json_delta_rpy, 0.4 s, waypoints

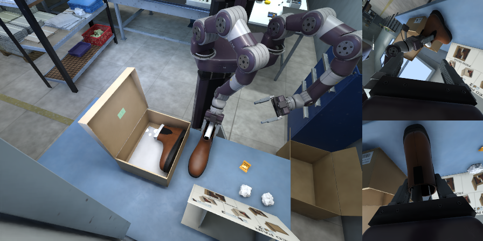R 351 -185 910, 49 -31 -81, 54 84 0, 61. L 344 68 1041, -4 -93 -36, 91 12 -40, 94. Base. Camera 834 -450 1727, -58 13 -80, 17 99 4

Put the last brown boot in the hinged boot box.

{"right": {"position": {"x": 27.1, "y": -7.3, "z": 132.9}, "rotation": {"roll": 12.7, "pitch": 14.6, "yaw": 12.3}, "grip": 0.55}, "left": {"position": {"x": 15.9, "y": -4.2, "z": 2.8}, "rotation": {"roll": -2.9, "pitch": -12.8, "yaw": -4.9}}, "base": {"forward": 0.1, "left": 0.0, "turn_left": 0.0}}
